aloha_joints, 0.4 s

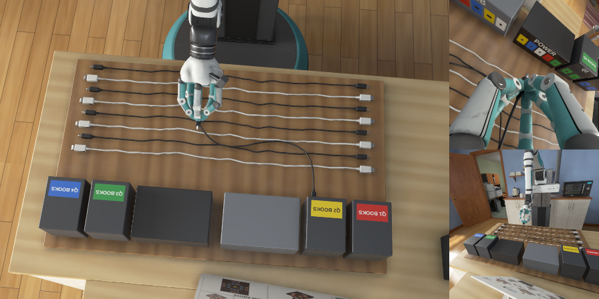R joints 10 46 131 -9 -44 109, 579 -67 168, 73 -3 -68, -25 -94 -23, 6, tips 0 -10 143, 9 -3 142, 5 7 143, -5 13 145, -11 -8 145. Torso joints 852. Base. Camera 1075 31 1412, -31 -2 -95, -7 100 0
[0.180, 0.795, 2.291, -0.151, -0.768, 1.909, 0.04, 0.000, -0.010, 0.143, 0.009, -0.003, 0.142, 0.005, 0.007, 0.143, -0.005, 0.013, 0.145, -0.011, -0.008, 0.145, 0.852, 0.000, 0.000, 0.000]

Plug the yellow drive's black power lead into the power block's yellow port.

[0.102, 1.011, 2.002, -0.076, -0.695, 1.913, 0.00, 0.000, -0.002, 0.138, -0.003, 0.002, 0.134, -0.003, -0.004, 0.134, 0.002, -0.004, 0.134, 0.004, 0.002, 0.133, 0.852, 0.000, 0.000, 0.000]
